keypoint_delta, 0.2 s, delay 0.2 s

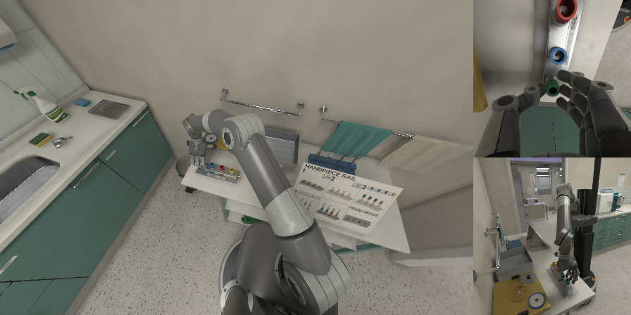R -210 811 540, -1 100 -9, -21 -9 -97, 23, tips 0 -22 176, 30 18 177, 0 24 178, -30 20 177. Base. Camera 904, 0 82 57, 100 0 0

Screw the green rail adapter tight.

R509500493500500482470502538t500508498i500499500m500494498r500499500 B500500500
